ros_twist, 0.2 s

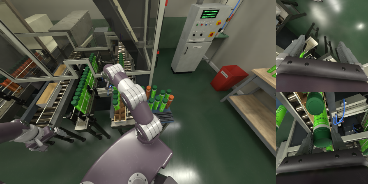R 618 -331 359, 28 -30 -91, 72 69 -1, 51. L 411 214 442, 0 0 -100, 0 100 0, 94. Base. Head -45 52. Camera -3 -54 1040, 43 -44 -79, -71 -71 0

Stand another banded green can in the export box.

right_twist: {linear: {x: 0.000, y: 0.000, z: 0.071}, angular: {x: 0.00, y: 0.00, z: 0.00}}
right_gripper: {position: 0.041}
left_twist: {linear: {x: 0.002, y: 0.000, z: -0.001}, angular: {x: 0.00, y: 0.00, z: 0.00}}
left_gripper: {position: 0.094}
cmd_vel: {linear: {x: 0.000, y: 0.000}, angular: {z: 0.00}}
head: {pan: 0.00, tilt: 0.00}
